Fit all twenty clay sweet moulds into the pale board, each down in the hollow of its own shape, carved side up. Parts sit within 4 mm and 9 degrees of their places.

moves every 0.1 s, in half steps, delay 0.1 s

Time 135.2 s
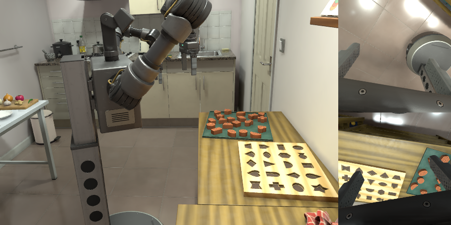C520 R518569551500600500473500596110e517505488 L476616710500600500527500404110e417526708

hold
R500494500 L500494500
R500482500e500482500 L500482500e500482500
R500466500e502466500 L500466500e500466500
R498454498e498456500 L500452500e500454500
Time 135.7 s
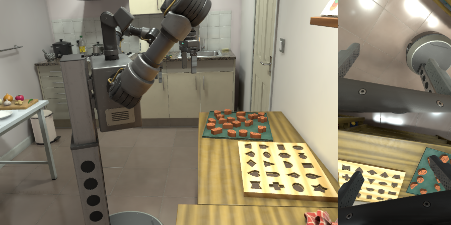C520 R518566551500600500473500596110e517503488 L476613710500600500527500404110e416525708

R498448498e488448497 L500448498e498452496
R500452500e486448497 L500450498e498454498
R500456500e492452500 L498456500e500458500
R500460500e508464502 L500460500e500460502
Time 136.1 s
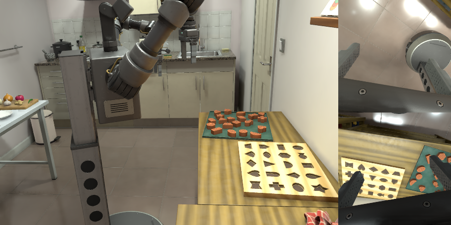C520 R518556551500600500473500596110e515493487 L476602709500600500527500404110e416515708

R500460500e506462500 L500462500e500460500
R502466500e510466500 L500466500e502462502
R500476500e512472501 L500476500e502470504
hold
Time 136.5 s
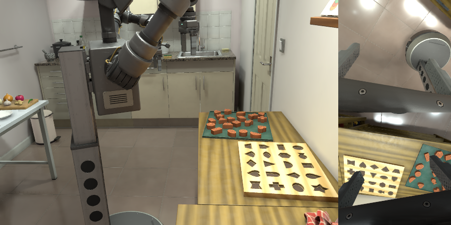C520 R518548551500600500473500596110e516484488 L476594710500600500527500404110e416506708

hold
hold
hold
R500498498
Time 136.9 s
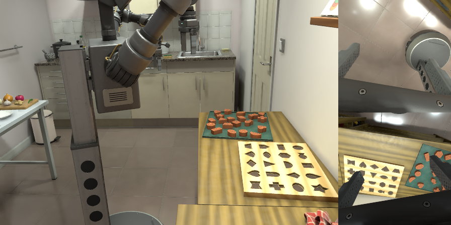C520 R518548551500600500473500596110e517483488 L476594710500600500527500404110e417505708

B500500502
B500500510
B500500522
L498500502 B500500534
R498500504 L496500504 B500500544
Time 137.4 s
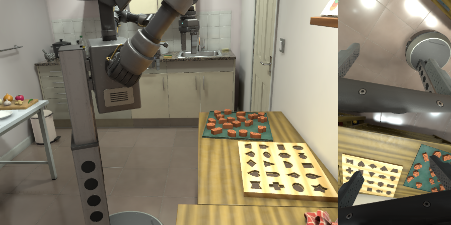C520 R518548553500600500470500595110e519483491 L471594711500600500530500405110e412504708

B500500555
Re494494499 B500500563
R498498502 L498500500 B500500569
R498498501 B500500573
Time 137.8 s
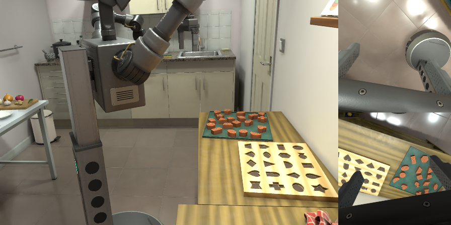C520 R518548569500600500455500589110e529482507 L446594717500600500545500411110e388505705

B500500576
L498498499 B500500576
B500500576
B500500573
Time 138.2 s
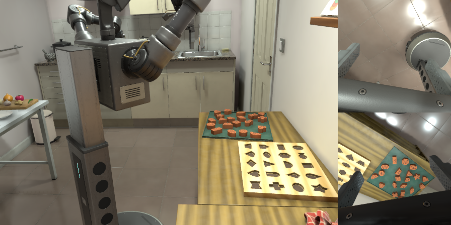C520 R513548591500600500436500577110e538482533 L409594719500600500564500423110e356505693

B500500568
B500500560
B500500552
L503500500 B500500542
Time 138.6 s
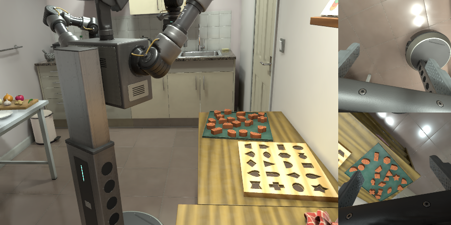C520 R504548610500600500421500562110e541482558 L376594713500600500579500438110e329505676

R503500497 B500500533
L503498500 B500500520
L503498500 B501500508
R504500499e504506504 L506498500 B507500498
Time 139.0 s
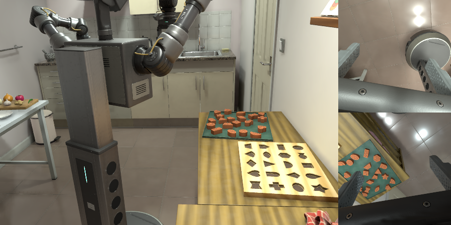C520 R499548618500600500415500553110e540482570 L361594707500600500585500447110e318505666

B519500491
B533500485
B546499480
B554499476
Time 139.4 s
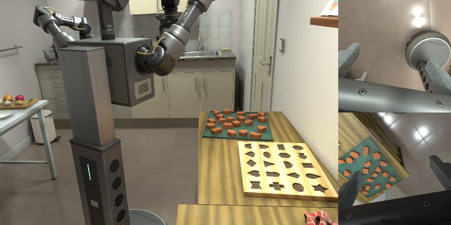C520 R503547621500600501416500555110e545483575 L368593714501600501584500445110e325504675

B558499475
B557499475
R497498492 B554499476
R498498493 B545499480
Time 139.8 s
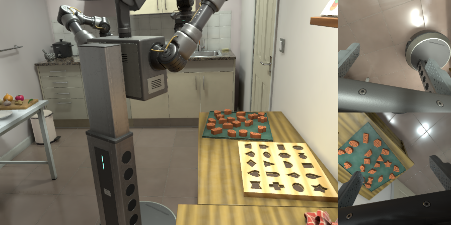C520 R523548637500600500421500561110e560483586 L394594739500600500579500439110e347504703

B533499486
B521499491
hold
hold
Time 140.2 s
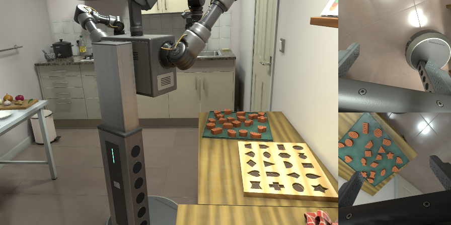C520 R536548646499600500424500565110e570483592 L412594754500600499576500435110e363504719

hold
hold
hold
hold
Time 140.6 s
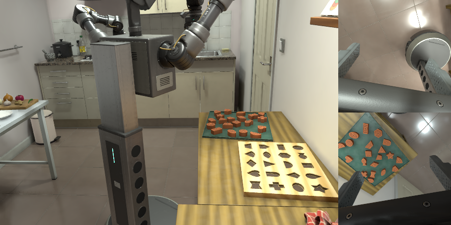C520 R534547644500600500424500565110e569483592 L410593752500600500576500435110e363504719

hold
R497498498
hold
hold
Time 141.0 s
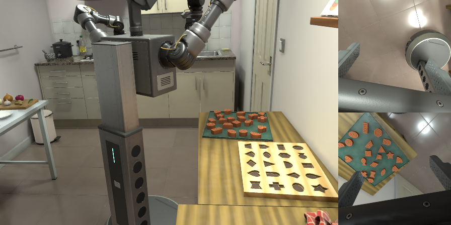C520 R535548645500600500424500565110e570483592 L411594753500600500576500435110e363504719

hold
E488497
E467492
E450489
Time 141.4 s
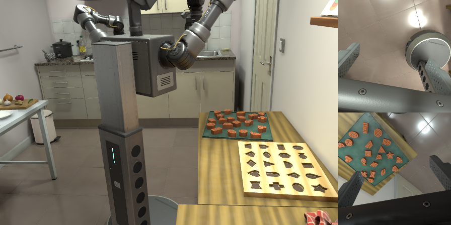C520 R535548645500600500424500565110e569483592 L411594753500600500576500435110e363504719

E451489
hold
hold
hold
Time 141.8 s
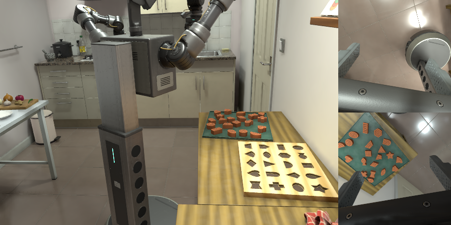C520 R534548645500600500424500565110e569483592 L411594753500600500576500435110e363504719

hold
hold
hold
hold
R501518498500502500460e504502495
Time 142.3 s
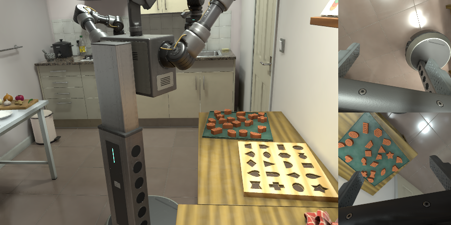C520 R534548645500600500424500565110e569483592 L411594753500600500576500435110e363504719

R503538497500506500460e509504491
R507562494500512500460e514510493
R509582491500516500460e532530508
R509598489500518500466
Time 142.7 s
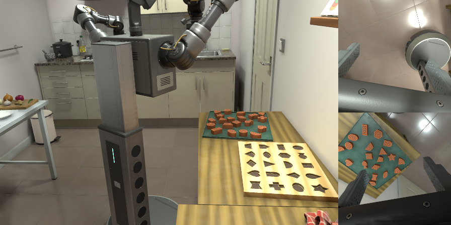C520 R535558644500600500428500569084e571484591 L411594753500600500576500435110e363504719

R510604491502520501500
R510606491502522501500
R509604489500522500500
R510600487500520500500e528556535
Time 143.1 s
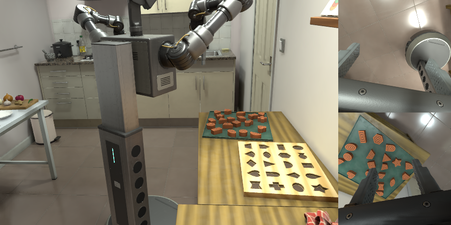C520 R537580642500600500440500580057e580495598 L411594753500600500576500435110e363504719

R509596489500520500500e525556533
R509594489500522500500e524562535
R509592489500522500500e525566533
R509586489502520501500e523566528
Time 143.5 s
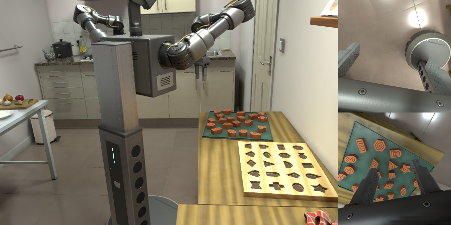C520 R539601639500600500453500588057e586509606 L411594753500600500576500435110e363505719

R509584489502522501500e519568526
R509580489500522500500
R511576490500522500500
R511572490500520500500
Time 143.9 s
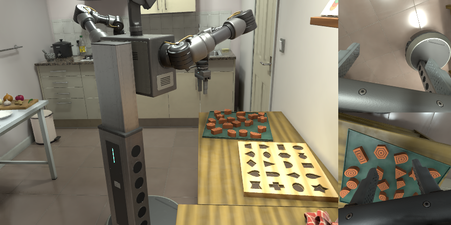C520 R541619637500600500468500595057e590523611 L411594753500600500576500435110e363504719

R509568489500520500500
R509564489501522498500
R509562489501522498500e513552501
R509556489500522500500e507544499
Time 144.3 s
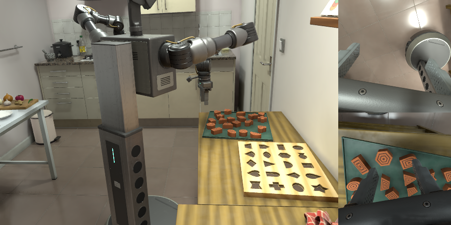C520 R544634635500600500483500599057e594538613 L411594753500600500576500435110e363504719

R509550489500522500500e510544493
R511546490500520500500
R511540490500520500500
R509534489500522500500
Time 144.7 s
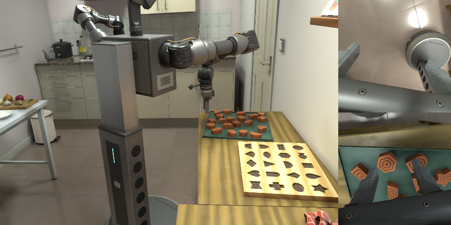C520 R546645633500600499499501600057e595548612 L411594753500600500576500435110e363504719

R509528489503522499500
R509518491503520499500
R509512489500522500500
R509504489500522500500
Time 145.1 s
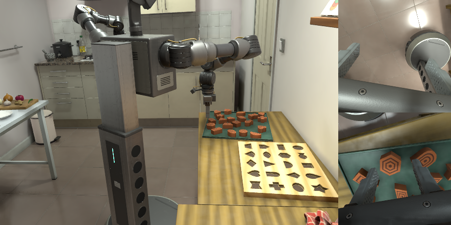C520 R548650630500600500515500599057e597554609 L411594753500600500576500435110e363504719

R509502489500522500500
R509502489500520500500
R509506489500520500500
R509512491500518500500
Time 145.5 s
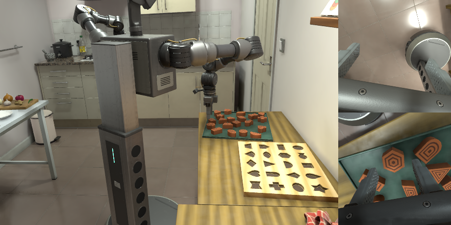C520 R550651628500600500531500595057e599554605 L411594753500600500576500435110e363504719

R508518492500516500500
R504524495500512500500
R503528497500508500500
R501520498
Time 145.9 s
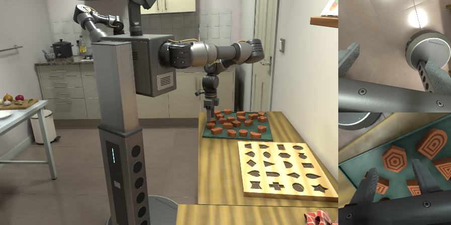C520 R551655627500600500541500591057e600558603 L411594753500600500576500435110e363504719

hold
hold
hold
R500516500e498504505
R502532501e497520503
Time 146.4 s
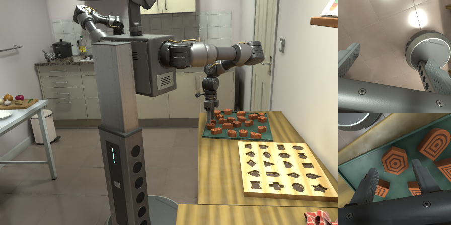C520 R551657627500600500542500591057e600560602 L411594753500600500576500435110e363504719

R502534501
R500526500
R499518497
R500508500
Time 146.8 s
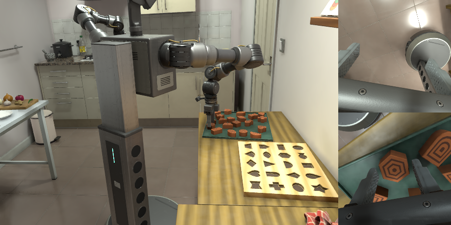C520 R551663627500600500542500591057e599564603 L411594753500600500576500435110e363504719

hold
R500500500
R500500500500500500479
hold
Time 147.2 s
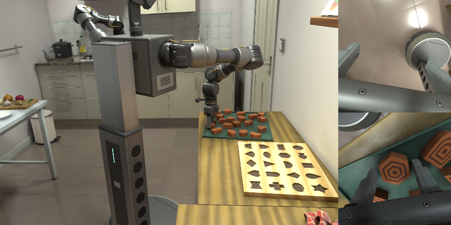C520 R551665627500600500542500591057e599565603 L411594753500600500576500435110e363504719

hold
hold
hold
hold
R501486498500500500490
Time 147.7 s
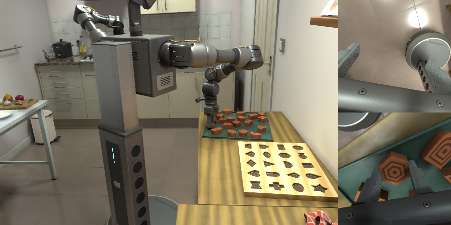C520 R551665627500600500542500591043e599565603 L411594753500600500576500435110e363504719

R501472498
R500456500
R501448498
R509456489500506500500
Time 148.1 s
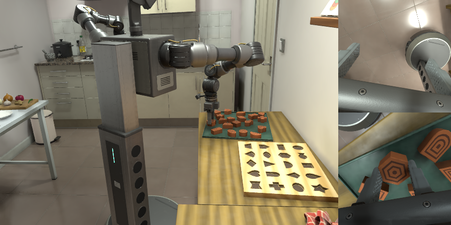C520 R551658627500600500542500591043e599561602 L411594753500600500576500435110e363504719

R522470475500514500500
R540482454500524500500
R555488439500534500500
R564492425500542500500e522484376
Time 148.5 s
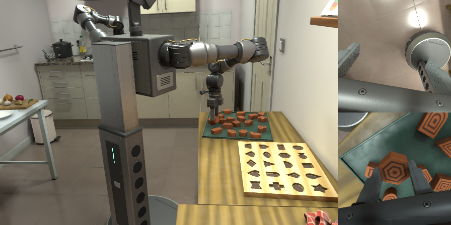C520 R558652620500600500553500585043e602555594 L411594753500600500576500435110e363504719

R570494417500546500500
R570496417500548500500
R568498416498548499500
R569500414498548499500
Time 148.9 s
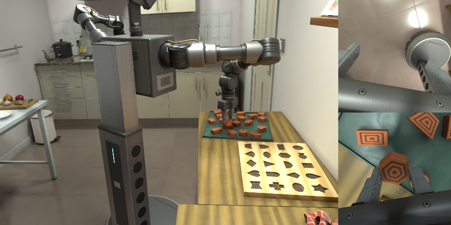C520 R572651602500600500579500561043e605553563 L411594753500600500576500435110e363505719

R568500412500548500500
R568500412500550500500
R566500411500550500500
R563500412498548499500
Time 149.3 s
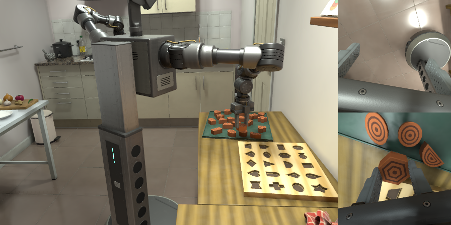C520 R587651584499600500596501529043e598554533 L411594753500600500576500435110e363505719

R563500412499548497500
R561500411499548497500
R562498409500548500500
R560498409500548500500
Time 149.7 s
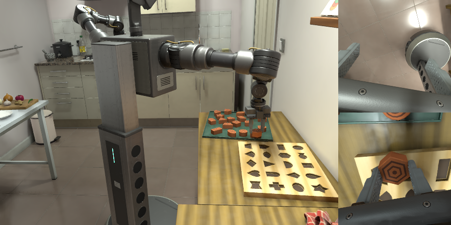C520 R600651565500600500600500493043e587557513 L411594753500600500576500435110e363505719

R558500408498548499500
R558502408498548499500
R555504411498546499500
R549508419498544499500
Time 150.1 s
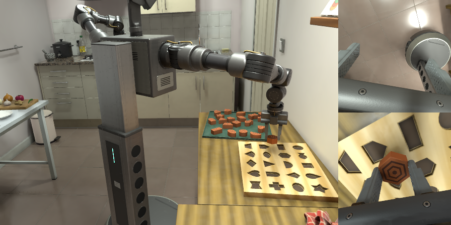C520 R613651545499600500591501458043e578558503 L411594753500600500576500435110e363504719

R538510434499538497500
R526514457499526497500
R515516476498516499500
R507512490
